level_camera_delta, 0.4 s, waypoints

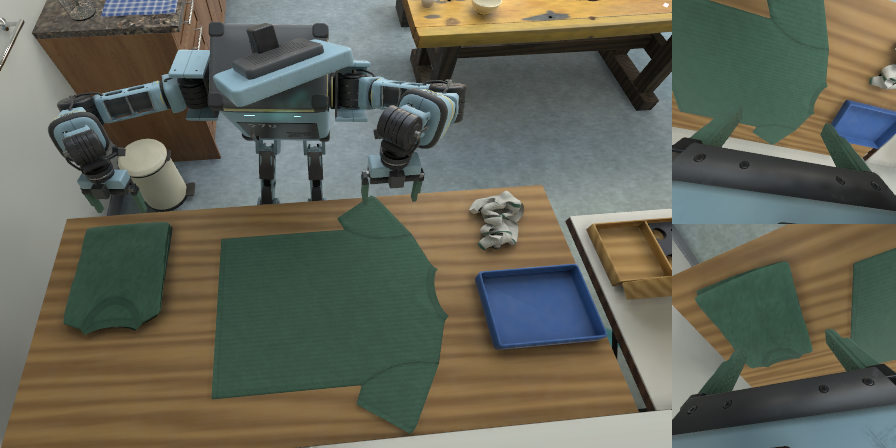R -592 925 571, 1 98 -21, 100 -1 0, 110. L 136 793 521, 2 99 -17, 100 0 10, 110. Base. Camera 1172, 1 87 49, 100 -1 0

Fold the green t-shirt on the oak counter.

R517515499501486501493 L499525515501513499493
